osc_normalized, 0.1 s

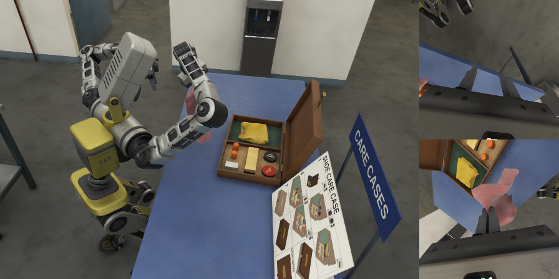R 377 -103 309, 39 -2 -92, -92 4 -39, 3. L 364 245 163, 16 -11 -98, 57 82 0, 50. Base. Camera -337 -977 1037, 50 56 -66, 77 -64 3

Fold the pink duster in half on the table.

[0.097, -0.033, -0.005, -0.008, -0.007, -0.099, 1.00, 0.000, 0.000, 0.000, 0.000, 0.000, 0.000, 0.09, 0.000, 0.000, 0.000]
